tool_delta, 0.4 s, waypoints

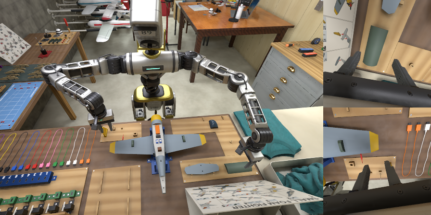R -289 674 482, 0 100 0, -96 0 -28, 36. L 415 757 361, 0 100 0, -15 0 99, 76. Base. Camera 851, 0 72 69, 100 0 0

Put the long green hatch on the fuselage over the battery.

R500500500 L492496542500500504499 B500500500
